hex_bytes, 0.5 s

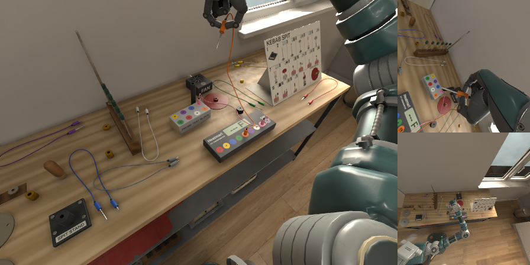R 63 177 505, 11 97 22, -90 0 44, 1, tips 18 35 107, 19 57 109, 6 46 62, -10 43 55, -22 42 50. Base. Camera 595, 0 76 65, 100 0 0

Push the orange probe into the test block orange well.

43A6D57C87D8693796FFF800800800800800800800800800800800800800800800800800800
